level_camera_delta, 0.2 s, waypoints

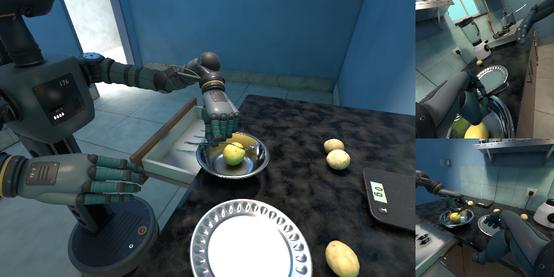R -183 286 283, 40 76 51, 92 -32 -23, 78, tips 15 0 124, 21 93 125, 4 94 126, -12 94 122, -28 95 107. L -4 325 407, -9 93 -35, -32 30 90, 0, tips 18 -36 106, 19 -53 108, 7 -44 68, -10 -42 60, -22 -40 55. Camera 571, -3 59 80, 100 5 0

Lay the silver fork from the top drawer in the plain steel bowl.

R500500500500500500501t500500500i500500500m500500500r500500500l500501500 L499507501500500500501t500497498i500503498m500500499r500500499l501500500
